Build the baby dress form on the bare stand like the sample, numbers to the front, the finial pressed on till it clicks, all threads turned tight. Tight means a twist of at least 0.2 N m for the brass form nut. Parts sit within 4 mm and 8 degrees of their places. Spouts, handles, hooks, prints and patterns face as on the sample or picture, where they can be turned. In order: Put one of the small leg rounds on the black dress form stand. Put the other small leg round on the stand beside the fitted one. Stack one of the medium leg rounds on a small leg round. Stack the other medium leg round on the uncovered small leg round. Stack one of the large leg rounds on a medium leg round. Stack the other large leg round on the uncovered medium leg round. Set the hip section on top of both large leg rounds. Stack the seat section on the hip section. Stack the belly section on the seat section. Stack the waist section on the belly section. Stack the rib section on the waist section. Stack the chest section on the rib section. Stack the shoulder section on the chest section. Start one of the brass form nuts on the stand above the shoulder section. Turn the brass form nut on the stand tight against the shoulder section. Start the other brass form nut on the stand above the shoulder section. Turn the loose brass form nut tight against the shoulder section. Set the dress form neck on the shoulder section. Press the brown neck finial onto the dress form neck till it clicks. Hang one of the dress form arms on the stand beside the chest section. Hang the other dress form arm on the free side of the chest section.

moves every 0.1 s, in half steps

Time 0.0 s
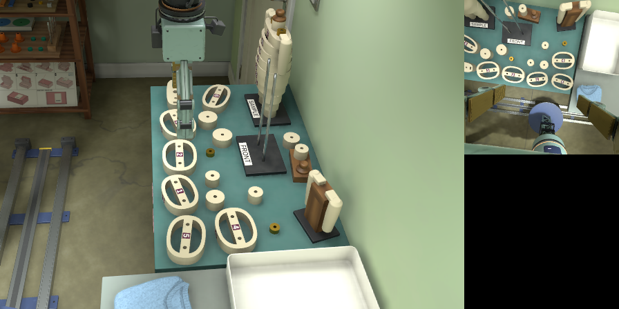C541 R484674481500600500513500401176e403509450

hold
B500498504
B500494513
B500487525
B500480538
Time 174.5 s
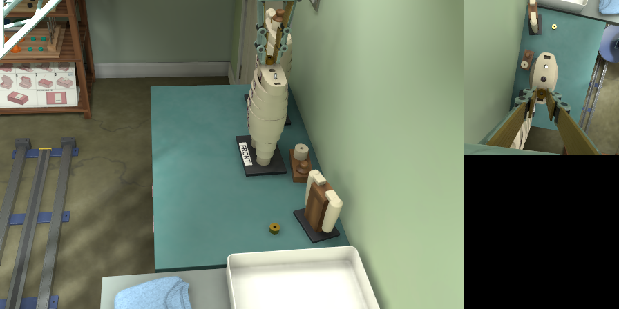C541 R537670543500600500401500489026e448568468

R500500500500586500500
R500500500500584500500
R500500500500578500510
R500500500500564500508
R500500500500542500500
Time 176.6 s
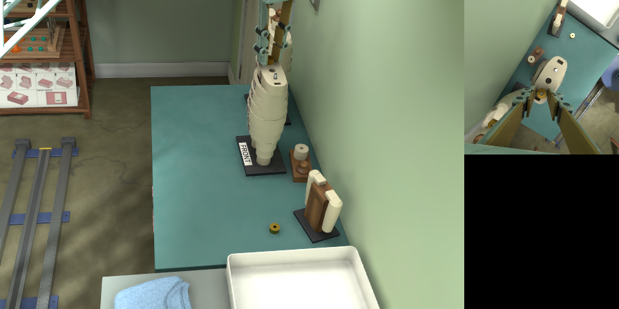C541 R537670543500600500420500440034e448568468

R500500500500418500500
R500500500500416500500
R500500500500416500500
R500500500500418500500
R500500500500418500500
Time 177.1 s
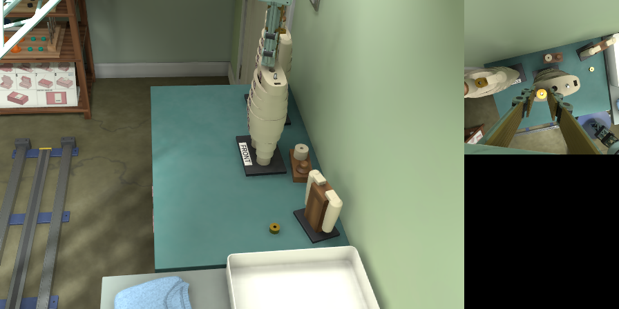C541 R537670543500600500484500401034e448568468

R500500500500418500500
R500500500500418500500
R500500500500416500500
R500500500500416500500
R500500500500418500500
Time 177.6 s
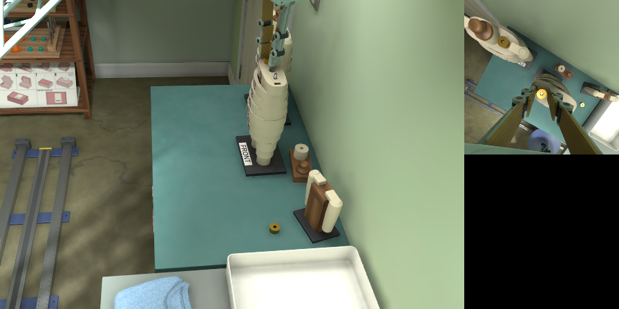C541 R537670543500600500557500418034e448568468

R500500500500418500500
R500502500500418500500
R500502500500418500500
R500500500500418500500
R500498500500416500500
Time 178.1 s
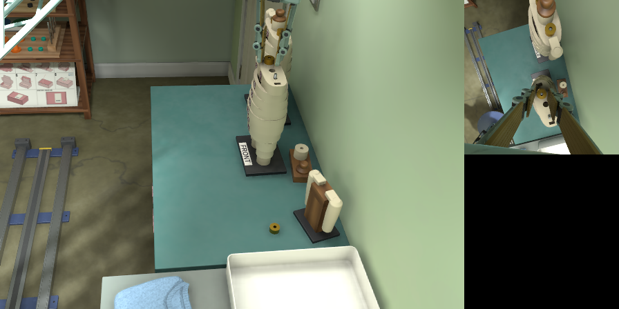C541 R537670543500600500598500479034e448568468

R500500500500416500500
R500502500500418500500
R500500500500418500500
R500500500502418499500
R500500500502416499500
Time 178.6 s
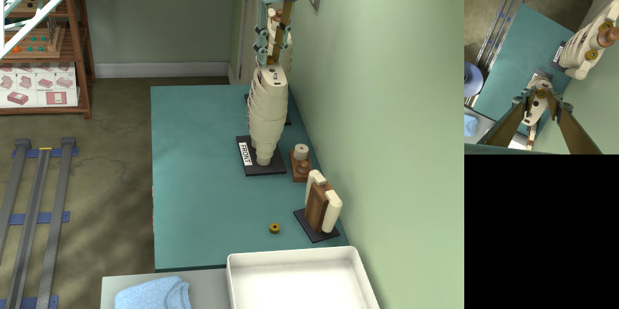C541 R537670543500600500585500553034e448568468

R500500500500418500500
R500498500499418498500
R500500500500418500500
R500500500500416500500
R503502500500424500479
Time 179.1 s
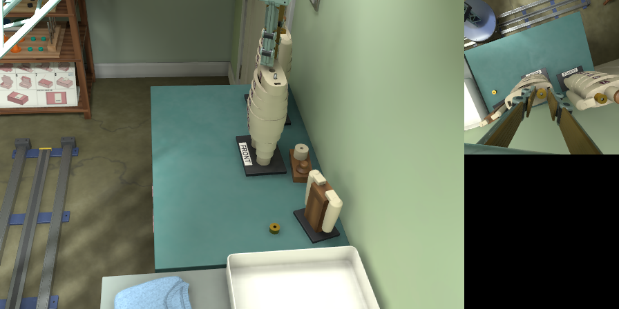C541 R537670543500600500525500597034e448568468

R500500500500436500500
R500498500500456500500
R500500500500478500500
R500500500500504500500
R500500500500530500500
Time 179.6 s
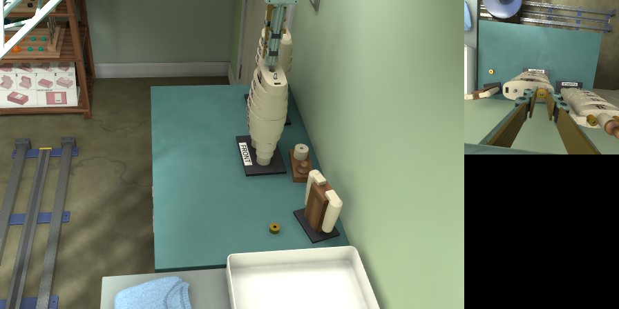C541 R537670543500600500493500600024e448568468

R500500500500552500500
R500500500500568500500
R500500500500578500500
R500500500500582500500
R500500500500584500500
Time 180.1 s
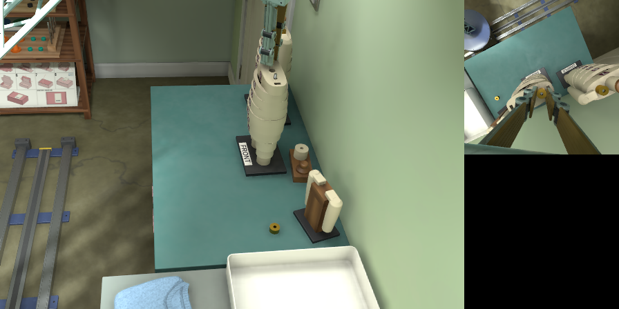C541 R537670543500600500552500586024e448568468

R500500500500584500500
R500500500500582500500
R500500500500582500500
R501500502500584500500
R501500502500584500500
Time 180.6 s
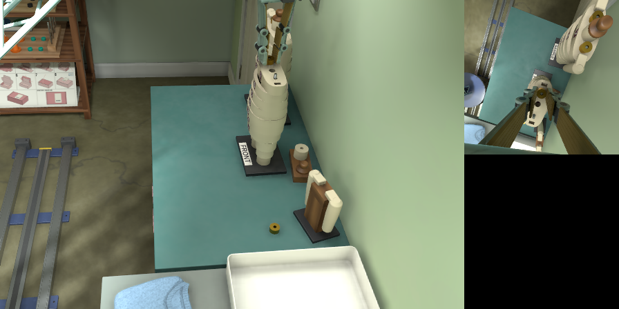C541 R537670543500600500597500525024e448568468

R501500502500582500500
R501500502500582500500
R501500502500582500500
R501500502500584500500
R501500502500584500500
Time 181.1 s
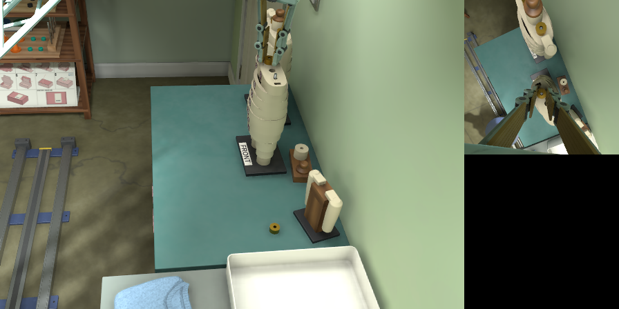C541 R537670543500600500588500452024e448568468

R501500502500582500500
R501500502500582500500
R501500502500582500500
R501500502500584500500
R501500502500584500500
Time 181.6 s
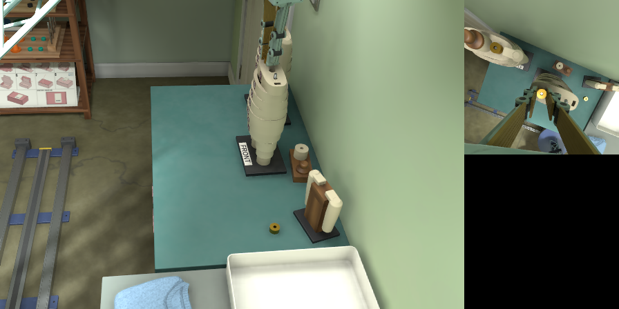C541 R537670543500600500530500405024e448568468

R501500502500582500500
R501500502500582500500
R501500502500584500500
R500500500500584500500
R500500500500584500500
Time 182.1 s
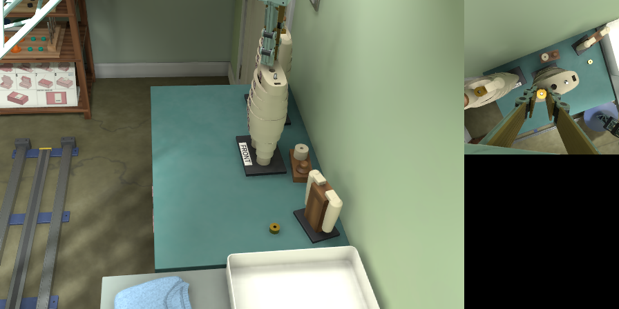C541 R537670543500600500456500410024e448568468

R500500500500582500500
R500500500500582500500
R500500500500582500500
R500500500500584500500
R500500500500584500500
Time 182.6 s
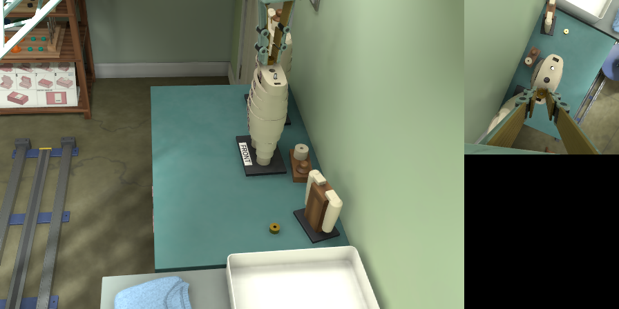C541 R537670543500600500406500466024e448568468

R500500500500584500500
R500500500500582500500
R500500500500582500500
R500500500500582500510
R500500500500572500500
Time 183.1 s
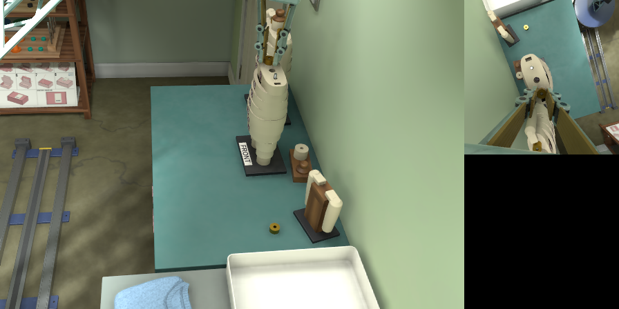C541 R537670543500600500408500540024e448568468

R500500500500558500500
R500500500500534500500
R500500500500514500500
hold
hold
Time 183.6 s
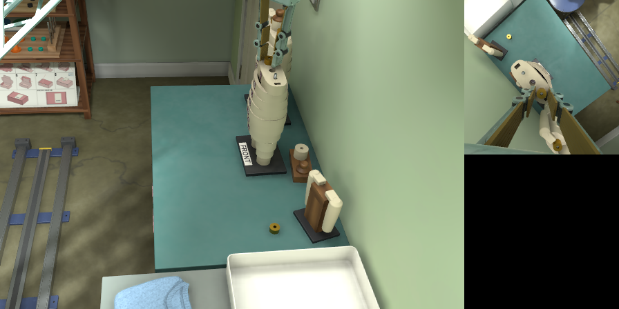C541 R537670543500600500424500565034e448568468

hold
hold
R500500500500478500500
R500500500500456500500
R500500500500436500500
R500500500500424500500
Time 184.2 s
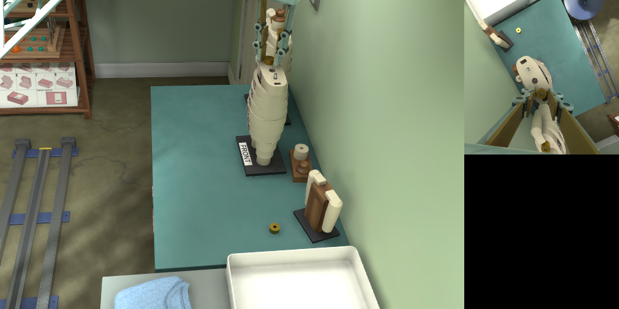C541 R537670543500600500409500541034e448568468

R500500500500418500500
R500500500500418500500
R500500500500418500500
R500500500500416500500
R500500500500416500500
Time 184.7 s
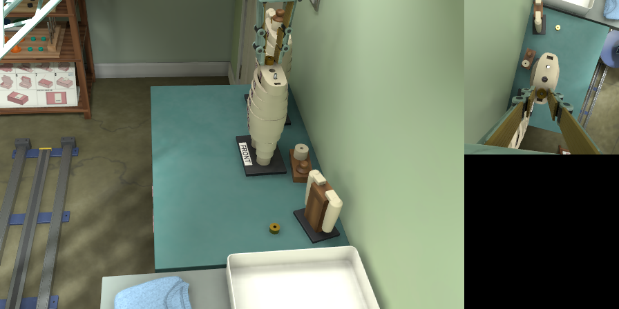C541 R537670543500600500406500467034e448568468

R500500500500418500500
R500500500500418500500
R500500500500418500500
R500500500500416500500
R500500500500416500500
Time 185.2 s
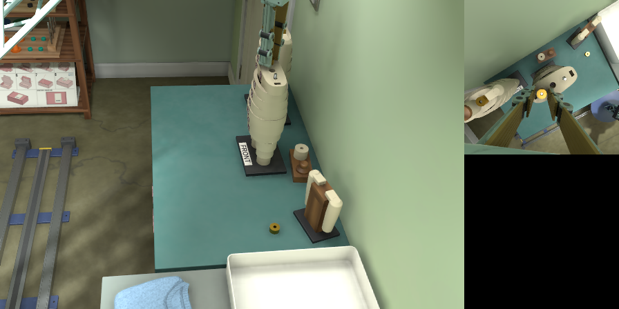C541 R537670543500600500455500411034e448568468

R500500500500418500500
R500500500500418500500
R500500500500418500500
R500500500500416500500
R500500500500416500500
